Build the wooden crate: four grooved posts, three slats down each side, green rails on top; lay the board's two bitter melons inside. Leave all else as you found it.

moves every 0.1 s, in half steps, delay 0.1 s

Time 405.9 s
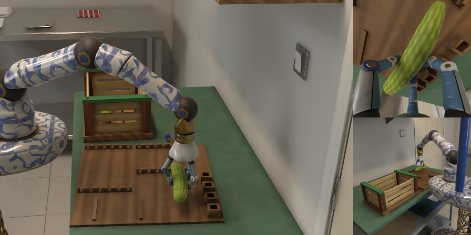C526 R511719593501600499599499513044t500465647i522516644m477517645e439622613

R471460566501456503500
R467466578501450503500i492486495m508484495
R462468587499444502500
R460466594500438500500t500520493i493485495
R456464597501436503500
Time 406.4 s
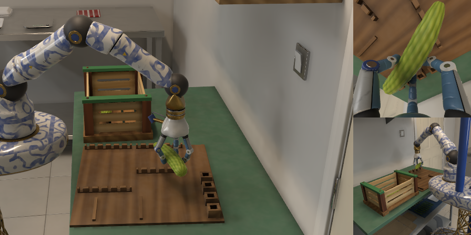C526 R503710613501600499584500555045t500464647i522515645m476516645e430607620

R456464597501436503500t500521493i494485495m507485495
R456466597501436503500
R458466598501436503500
R459466596501436503500i495486495m505484495
R456466597502436501500
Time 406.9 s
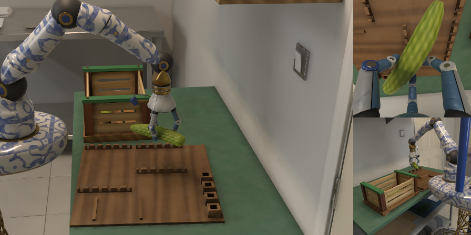C526 R491701639501600500538500593045t500463647i522514645m477515645e421598627

R456466597500436500500i496486496m505484496
R456466597499436502500
R458466598501436503500e484488516
R459466596501438503500
R456466597502436501500
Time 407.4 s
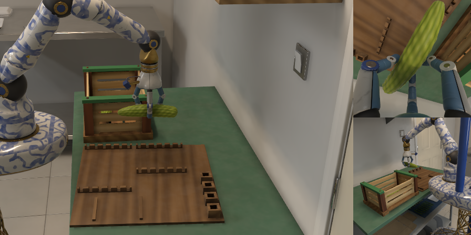C526 R480692665501600499479501598045t500463647i522514645m476514645e415593633

R456466597502436501500
R459466596502438501500
R459466596499436502500
R458466598499436502500
R459466596502438501500
